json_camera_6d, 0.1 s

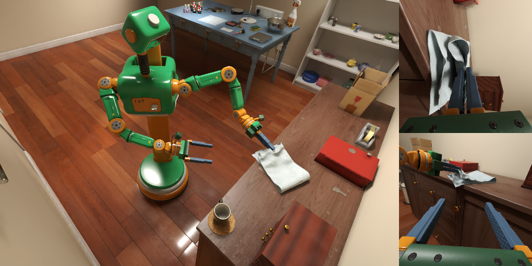R 46 93 914, 99 15 7, -6 72 -69, 80. L 332 71 925, 57 73 -38, 16 -55 -82, 3. Camera 1554, 5 -69 -72
{"right": {"position": [0.046, 0.093, 0.914], "rotation": [0.155, -0.674, -0.722, -0.056, 0.724, -0.688], "gripper": 0.080}, "left": {"position": [0.332, 0.071, 0.925], "rotation": [0.803, -0.410, 0.432, 0.159, -0.552, -0.819], "gripper": 0.003}}

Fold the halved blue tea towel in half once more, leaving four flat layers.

{"right": {"position": [0.046, 0.093, 0.915], "rotation": [0.155, -0.674, -0.722, -0.056, 0.724, -0.688], "gripper": 0.080}, "left": {"position": [0.327, 0.071, 0.938], "rotation": [0.798, -0.415, 0.437, 0.145, -0.572, -0.808], "gripper": 0.004}}
